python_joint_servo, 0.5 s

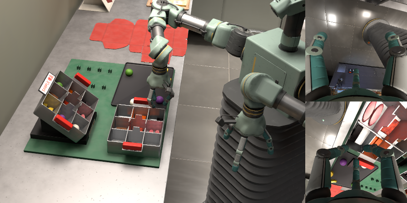R joints 105 68 -109 131 -120 99 -109, 361 -316 123, 0 0 -100, 77 -63 0, 42, tips 0 -30 147, 25 15 146, -25 15 146. L joints 116 48 -90 112 -111 126 -69, 419 234 310, 0 0 -100, 0 -100 0, 142, tips 0 82 147, 71 -41 147, -71 -41 147. Torso joints 402. Base. Camera 1261 944 1259, -46 -66 -59, -84 54 4
right.servo_j([1.829, 1.187, -1.905, 2.283, -2.089, 1.721, -1.902])
right.gripper.move(0.042)
right.move_thumb(0.000, -0.030, 0.147)
right.move_index(0.025, 0.015, 0.146)
right.move_middle(-0.025, 0.015, 0.146)
left.servo_j([2.026, 0.844, -1.572, 1.953, -1.941, 2.206, -1.200])
left.gripper.move(0.142)
left.move_thumb(0.000, 0.082, 0.147)
left.move_index(0.071, -0.041, 0.147)
left.move_middle(-0.071, -0.041, 0.147)
torso.move(0.402)
base.move(0.000, 0.000, 0.000)

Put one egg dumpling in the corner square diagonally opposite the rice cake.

right.servo_j([1.951, 1.449, -1.904, 2.352, -2.121, 1.903, -1.993])
right.move_middle(-0.024, 0.014, 0.146)
left.servo_j([2.027, 0.844, -1.570, 1.956, -1.940, 2.207, -1.198])
